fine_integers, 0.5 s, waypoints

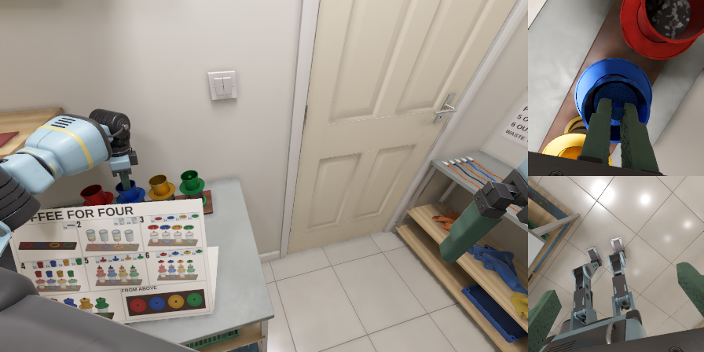R 300 -198 414, 0 0 -100, -14 -99 0, 110. L 520 587 149, -13 12 -98, 70 71 0, 11. Base. Head 15 40. Camera 136 22 619, 74 20 -64, 26 -97 0
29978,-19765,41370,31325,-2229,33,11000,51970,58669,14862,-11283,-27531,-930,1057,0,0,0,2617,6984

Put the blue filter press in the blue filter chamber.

29960,-19765,41379,31324,-2228,35,11000,51971,58660,13929,-11288,-27546,-944,0,4,26,1,2587,6977
